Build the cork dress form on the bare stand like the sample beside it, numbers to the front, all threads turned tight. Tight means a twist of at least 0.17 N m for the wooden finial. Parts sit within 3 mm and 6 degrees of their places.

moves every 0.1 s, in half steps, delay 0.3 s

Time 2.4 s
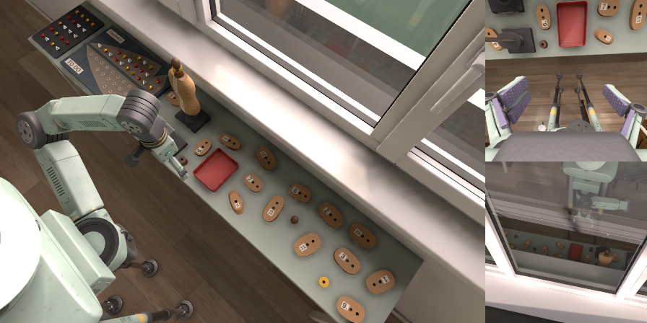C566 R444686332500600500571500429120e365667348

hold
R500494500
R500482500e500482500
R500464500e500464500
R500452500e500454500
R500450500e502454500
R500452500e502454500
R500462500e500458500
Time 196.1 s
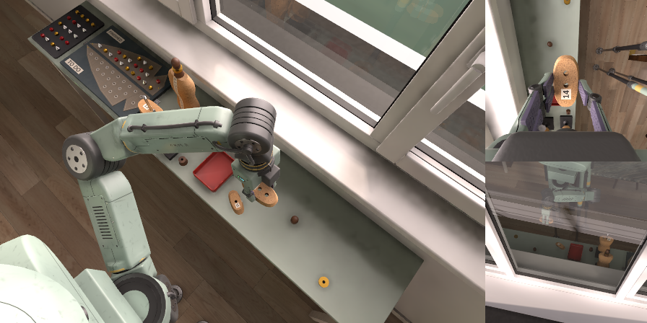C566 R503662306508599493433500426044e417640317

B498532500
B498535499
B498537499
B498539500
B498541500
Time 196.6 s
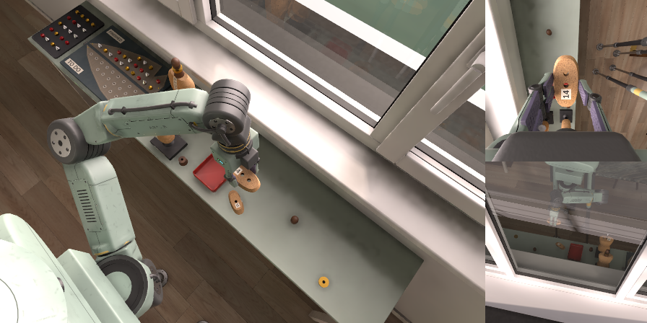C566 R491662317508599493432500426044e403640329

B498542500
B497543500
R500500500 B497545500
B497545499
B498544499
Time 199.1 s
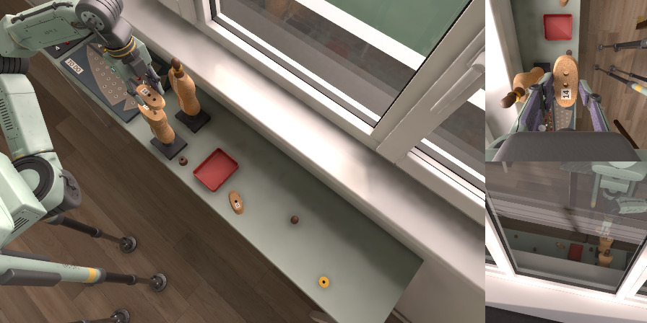C566 R431662371508599493432500427044e345640383

R521518512500498496500
R523520512500498494500
R519516510
R511508507
R506502504500500498500
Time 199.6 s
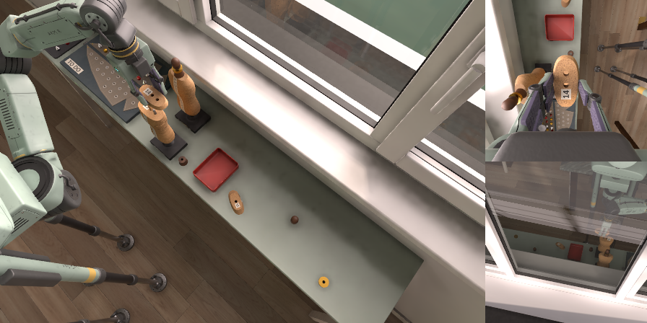C566 R434664373509599493433501426044e347642384

R500500500
hold
hold
hold
hold
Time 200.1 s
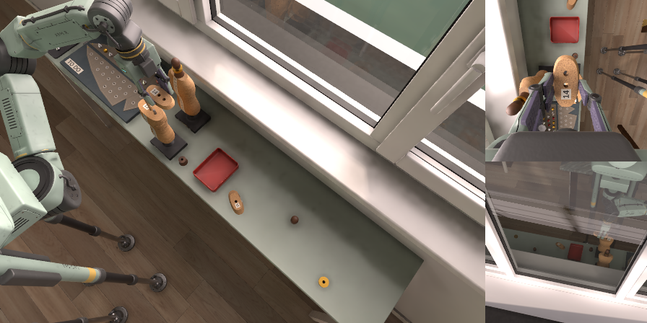C566 R436666374511599493433503426044e347643385

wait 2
R481500507e480502496
R459498513e462508493
R445498516e452516492
R447500516e456518494
R461510511e466518497
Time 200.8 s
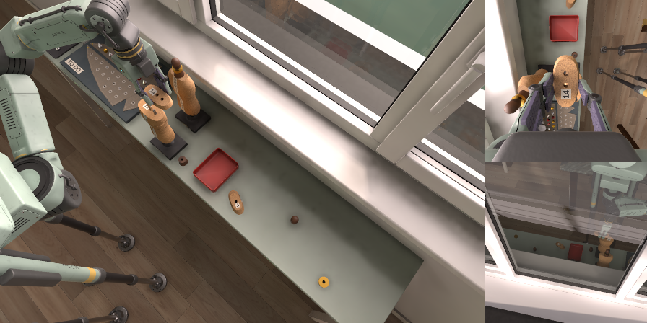C566 R434666375511599493433503426044e346643385

R479520506e480514500
R494522504
R498516502
R500510498
R500504498
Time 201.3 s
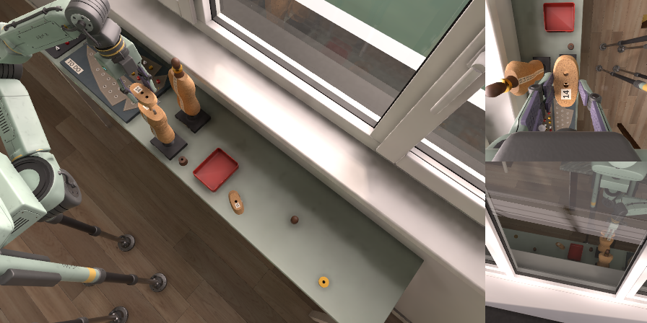C566 R424669378511599493433503426044e335648384

hold
hold
R500510500
R500520500
R500516500
hold
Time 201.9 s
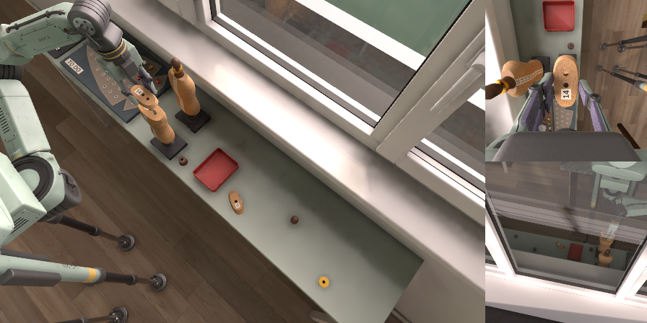C566 R423670378511599493433503426044e335649384

R500510500
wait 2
R500504500
R500498500
hold
R498500500
R498506502
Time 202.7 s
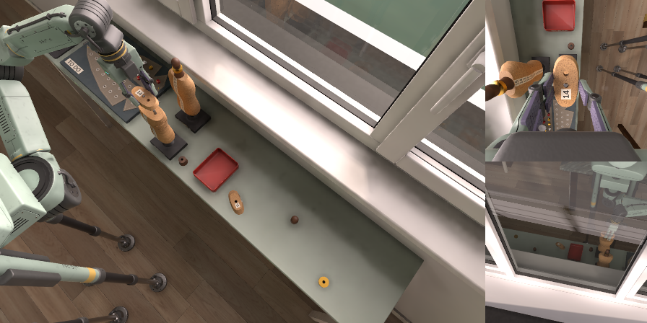C566 R423672378512599493433503426044e335650385

R498510500
R500508500
hold
hold
hold
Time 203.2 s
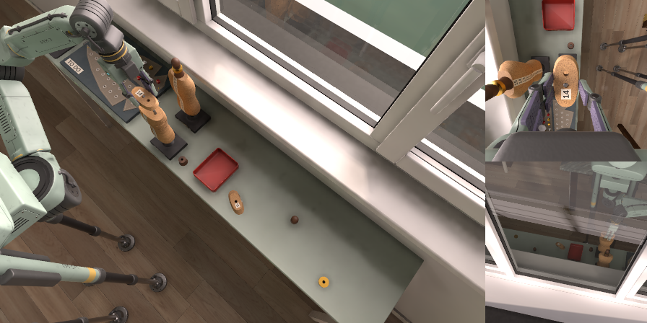C566 R423673378512599493433503426044e334651385

R502532500500500504500e498504500
R502562500499500508500e500514506
R502564500e497520508
R500548498500500502500
R498528500
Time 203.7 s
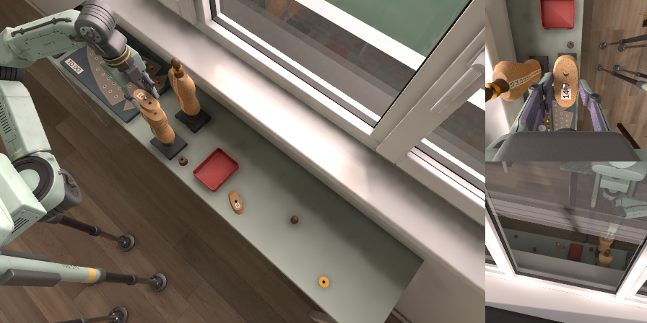C566 R423678378509599493433501426044e334651385

R500508500
hold
hold
R500502500500500500511
hold
hold
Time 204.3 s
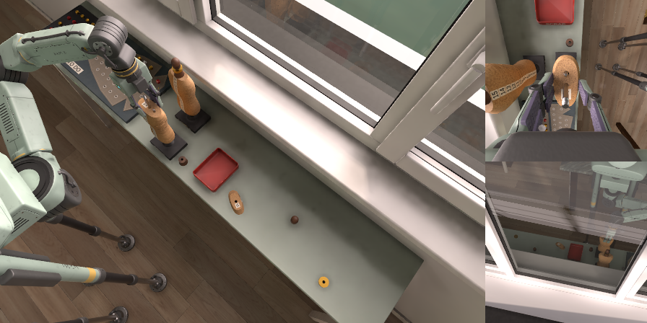C566 R424686378507599493433500426044e334655386

hold
hold
hold
R491488507
R476468522
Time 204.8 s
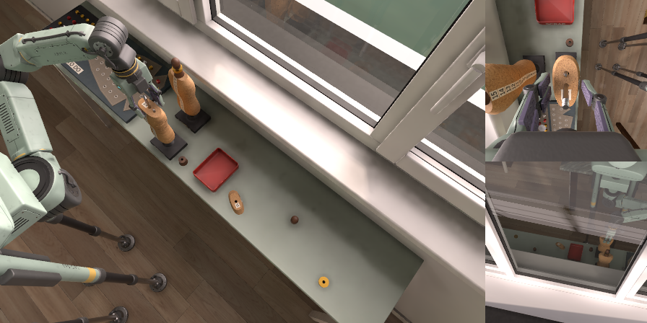C566 R424686378507599493433500426056e334655386

R470450530500494498500e481486484
R476442526498482498500e482476480
R502458504498468496500e493468481
R536486477496456494500e507464485
R562510457498450494500e526476500
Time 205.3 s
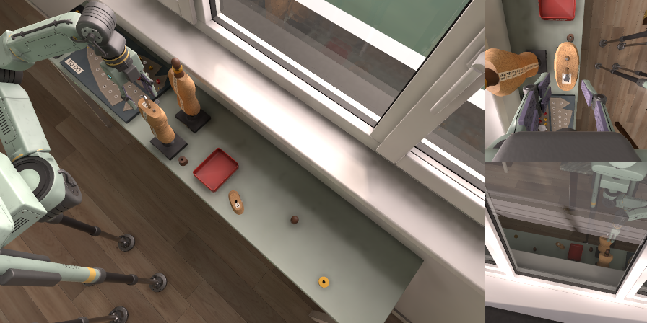C566 R418677383509599493437500422055e330652384

R573520446499446492500e539490513
R573524444499444490495e548508526
R571526443501446490500e562520533
R571528441501446490500e568512528
R569530439501446490500e574506522
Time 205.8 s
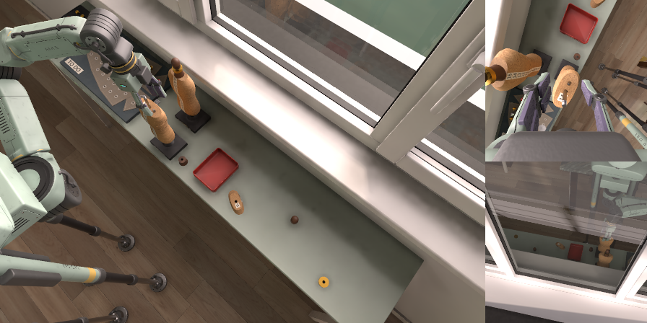C566 R433678372518598498479501402055e338648385

R565532437503444490500e588512525
R561534439503446492500e597510520
R557536442503446492500e596498508
R552536448505446492500e596498500
R546536452505444492500e601502494
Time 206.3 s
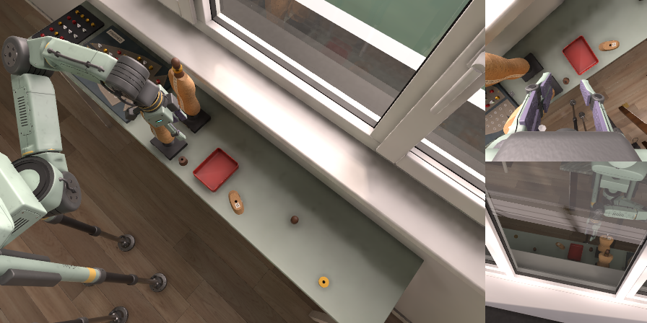C566 R452687355523597510530503405050e361650391

R544536455505444492500e597494486
R541536459507446493500e598496480
R539536459506446494500e597490470
R539540459506446494500e590482459
R539542459506444494500e598500458
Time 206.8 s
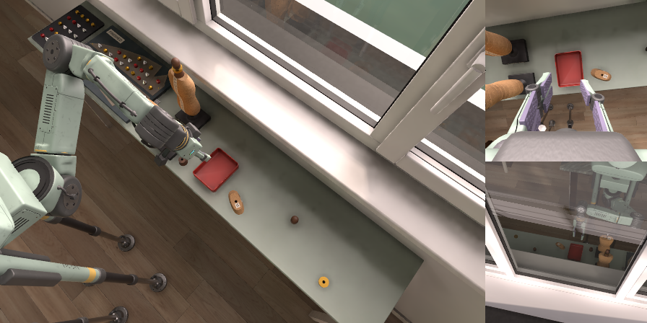C566 R463696344519595525570504428051e382649390

R539546459506446496500e604520458
R542552457506446498500e602520450
R544556455508446499500
R546560452508444499500
R546564452506446500500e584520430
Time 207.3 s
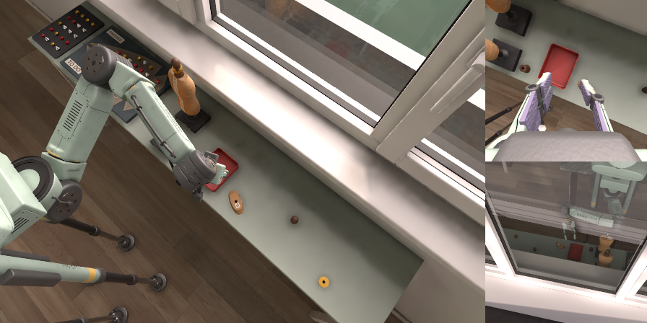C566 R475709331504592539597506476051e414650377

R546568452504448500500e578528430
R544560455504454500500e565534439
R533548465502466500500
R520528482502480500500
R507512493
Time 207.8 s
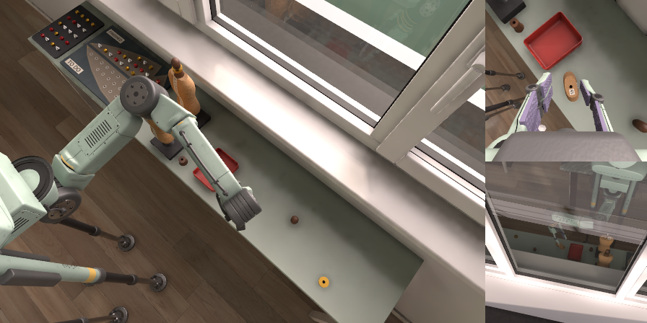C566 R486725319483589542597508522051e433655361

R502502498498498498500
R500500500498500498500
hold
R498510502
R496530506
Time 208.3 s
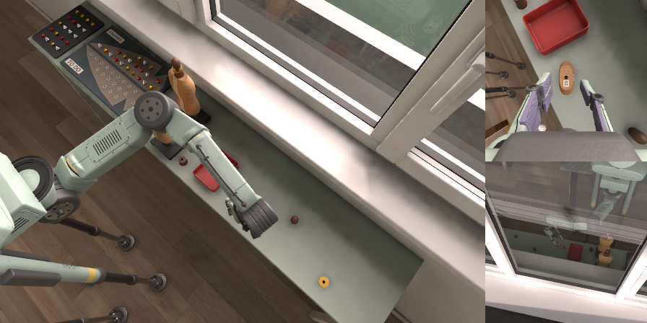C566 R490730316478589540593507535051e441660355

R495548510500498500500
R495552512
R495544510e502518506
R498530506e502510502
R500518504e500504502
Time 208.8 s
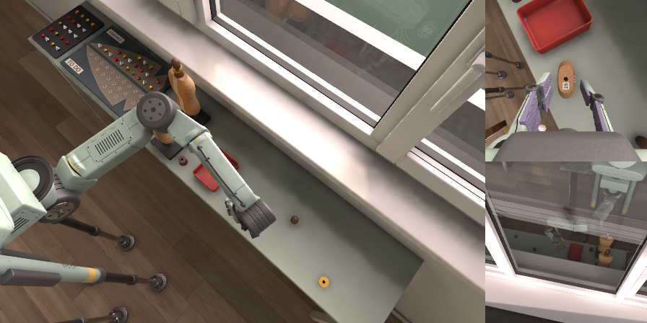C566 R489738317478589540593507536051e441663356

Re500502502
hold
hold
R500500500500500500483
hold
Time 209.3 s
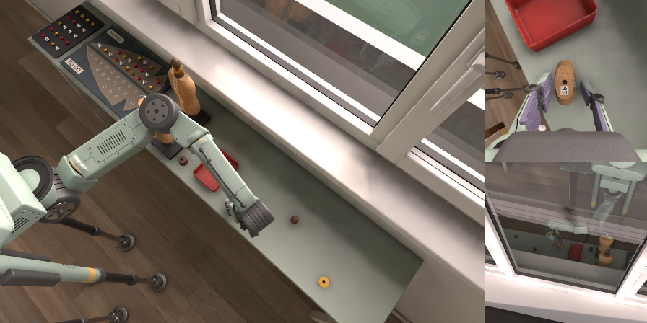C566 R489743319478589540593507536051e441666357

hold
hold
hold
R500500500500500500497
R500486496
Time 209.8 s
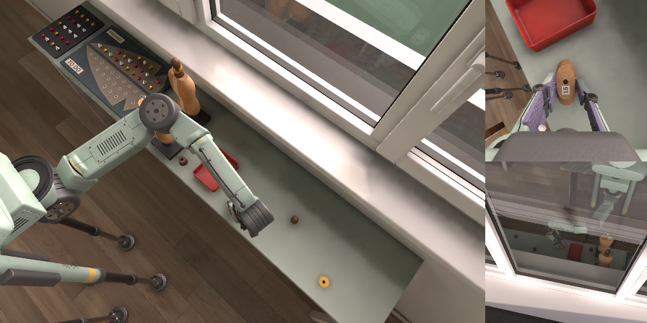C566 R489743319478589540593507536035e441666357

R503458490
R505440486
R505438486
R503456490
R502478494
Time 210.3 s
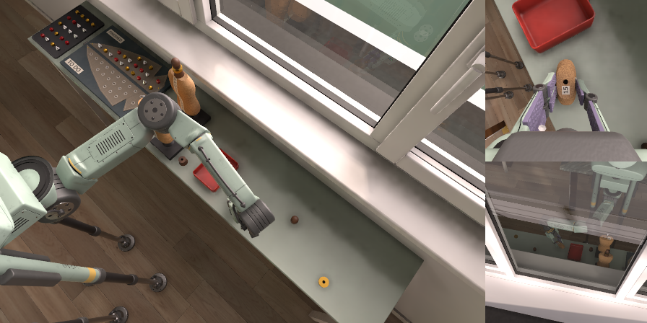C566 R489738317478589540593507536035e441665357

hold
hold
hold
R483486515500514500500e481476515
R464468529500528500500
R444448542500542500500
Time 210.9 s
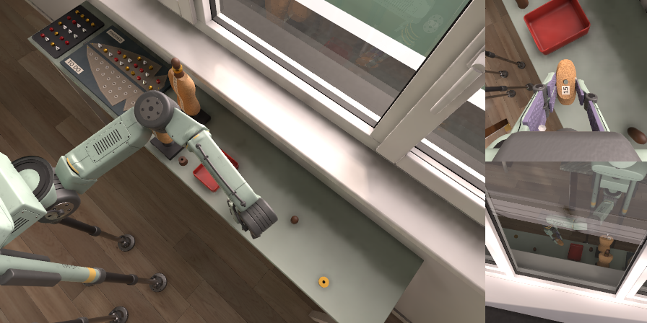C566 R490730315478589540593507536035e441661355

R436442547500550502500
R432438553502554502500
R434438551502556502500e403454560
R436438549502556502500e395462558
R440440545502554502500e393476554
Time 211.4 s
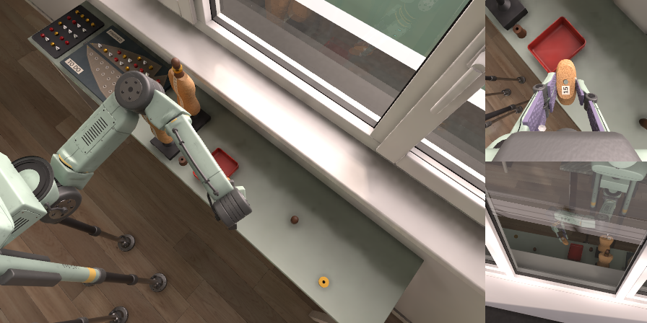C566 R477719325492589545600507503035e424649369

R442442544502556502500
R446442542504556502500
R449442540504554500500
R451442540502554500500
R448440542502556502500
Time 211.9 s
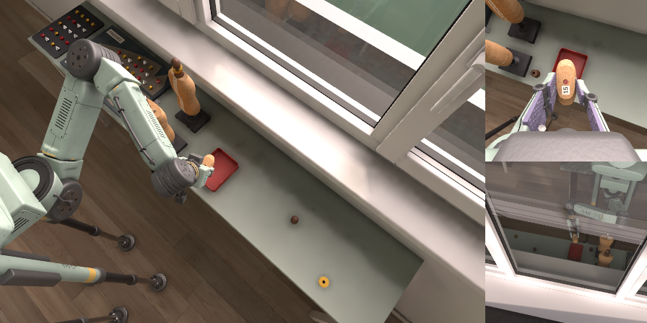C566 R461703337517588544587507452035e394644384

R446438546502556502500e375550532
R446436550502554502500e366542517
R444434552500554502500e369542504
R444432554500556502500e376542494
R443434556500556502500e397540488
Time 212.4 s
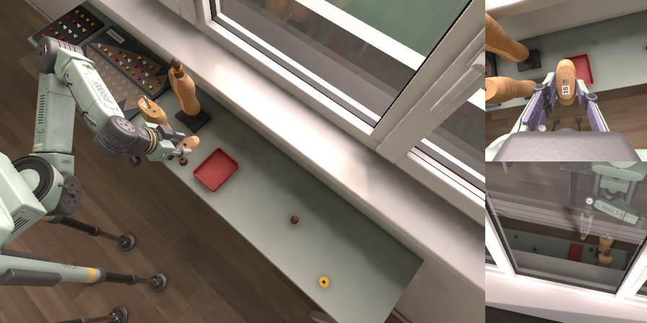C566 R448688347536587533556508418035e368654393

R450444554502554502500e419536485
R456454551502554502500e437528485
R462464547502556502500e455526488
R468472544500556502500e470522494
R475484540500556502500e473508490
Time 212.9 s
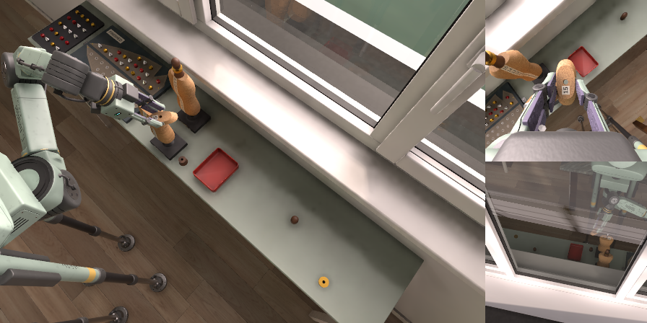C566 R433671361547588512509509401035e339666392

R479490538502556500500e479506492
R481496535502552498500e488504495
R483500531500548500500e498504500
R486508525500538500500e498504500
R491516517500526500500e490500495
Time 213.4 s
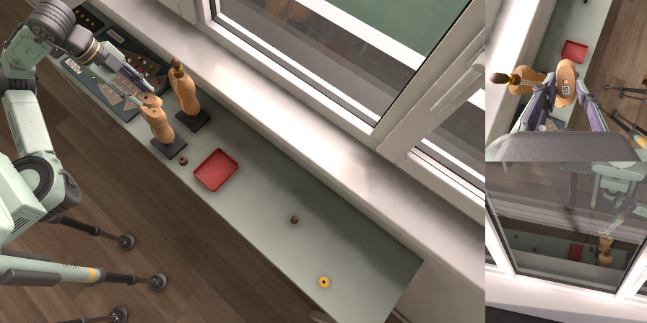C566 R424664374546588485453509412035e329671389

R495518510502514500500e488500495
R498516502e492506497
R500516498e496508500
R500514500
R500512500
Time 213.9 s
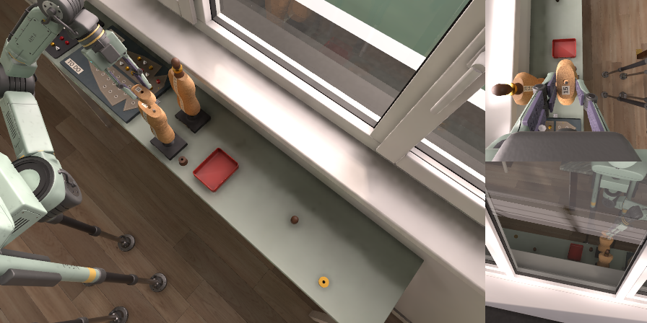C566 R422666379541587474432510427035e328671389

hold
hold
R502502498502502502500
R504498496504502504500
R504498496504502504500
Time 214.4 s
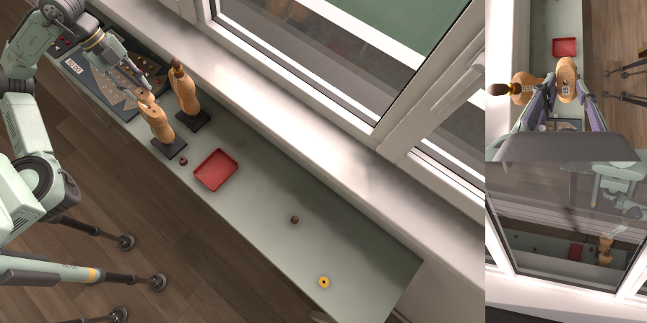C566 R421668379542587474432511427035e327673389

R502500498504502504500
R502506498
R502510500
hold
R502512500
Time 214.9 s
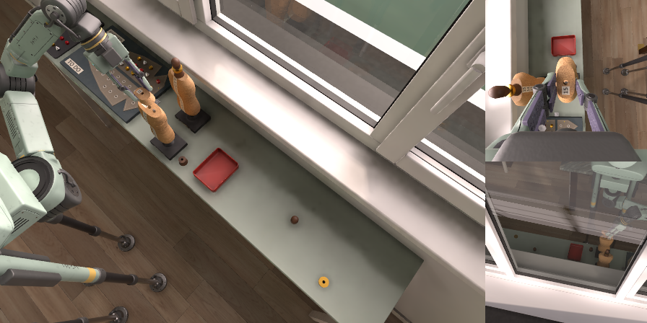C566 R422668379538589476431511429035e329670389

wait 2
R500504500
R500500502
R498498504
R498500504
R498506502
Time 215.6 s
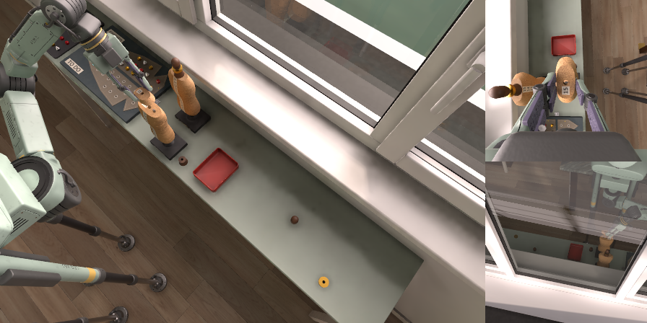C566 R422668379539589476431511429035e329671389

R498510500
R500510500
hold
hold
R502504498e498494498
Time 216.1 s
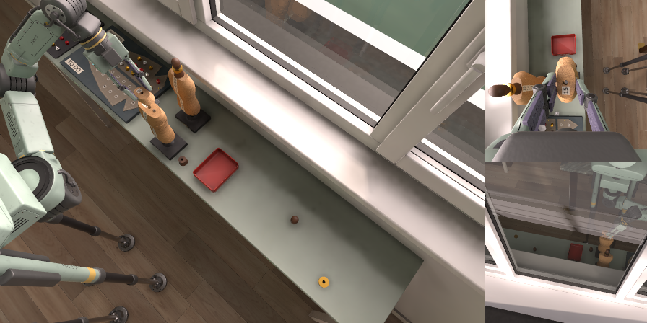C566 R422668379539589476431511428035e328671389

R504498496e502488498
R504498494e500490498
R504500496e502496500
R502506498
R502510498
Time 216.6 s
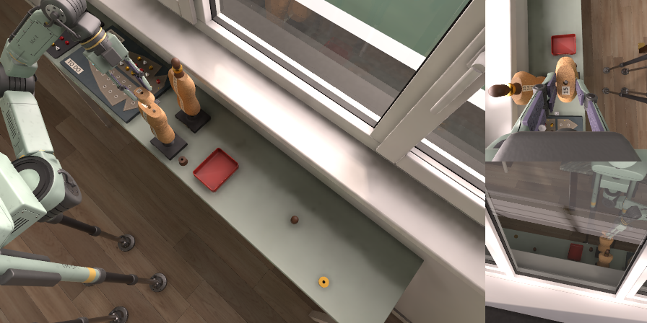C566 R422668379538589476431511429035e328670389

R502512498
hold
hold
R504506498503498508500e500480496
R506502496509498513500e503454490
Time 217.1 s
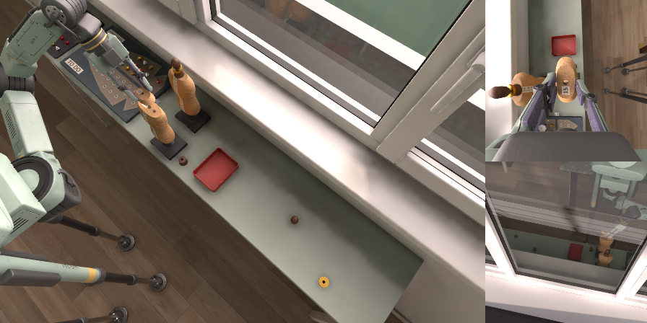C566 R422668378539589476431511428035e328670389

R506502496511498515500e501444484
R506504496511496513500
R504510498505498508500e499472490
R502514498502500504500e498494498
R502516500e498506502
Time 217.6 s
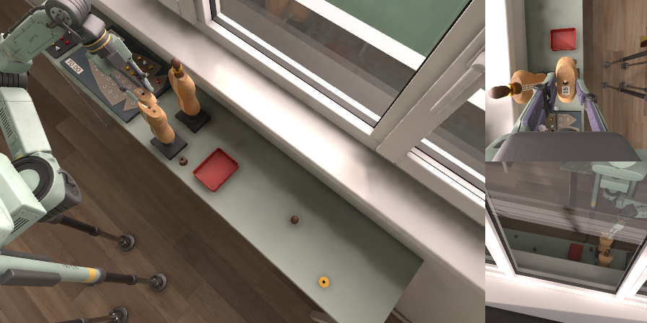C566 R423668378532593482431510428035e329663387

hold
hold
R502500500
R502488500
R500484500
hold
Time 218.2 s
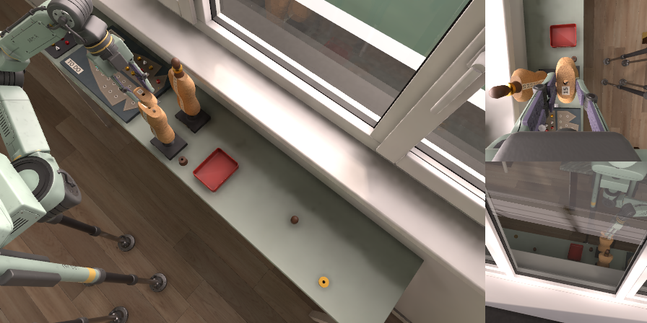C566 R423668378530594485432510428035e329659386

hold
hold
R522500480e512486501
R543500461e528474502
R548500456500498502500
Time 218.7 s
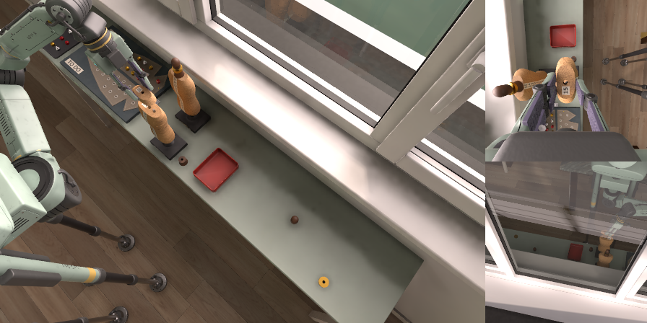C566 R423666378529594484432509428035e330658386

R539500463500498502500
R522500480
hold
hold
hold
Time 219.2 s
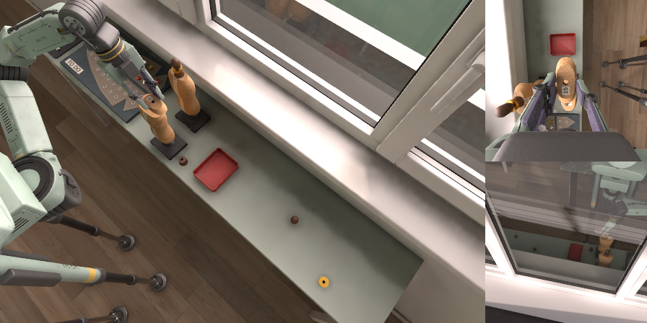C566 R433666369528595485432508427035e337652387

hold
hold
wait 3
R487500491
R473500482
R470500479e473500488
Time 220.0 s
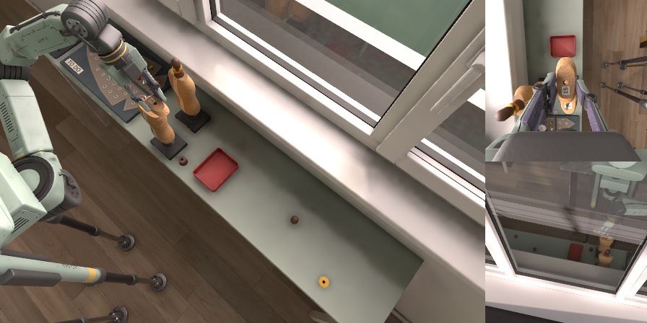C566 R433666369528595484432508427035e337652387

R475500484502500500500
R487502491
hold
R500500500
hold
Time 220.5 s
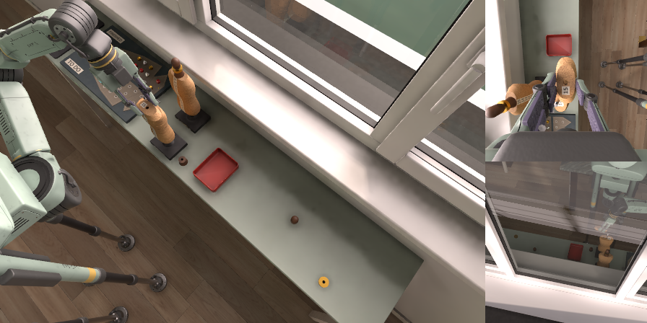C566 R427666365528595486432509427035e332653384

hold
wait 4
R484500501
R468500499498500500500
R464500499
R472500500
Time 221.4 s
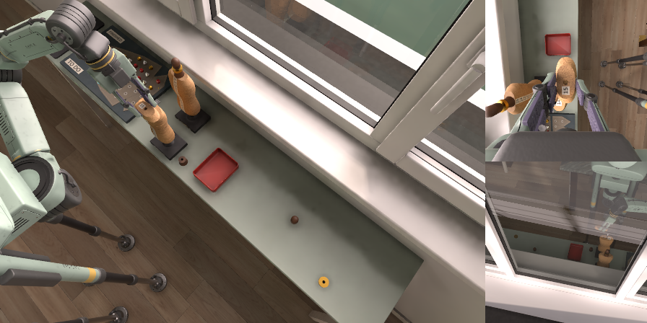C566 R427666365528595485432509427035e331653384

R484500499
hold
hold
hold
hold
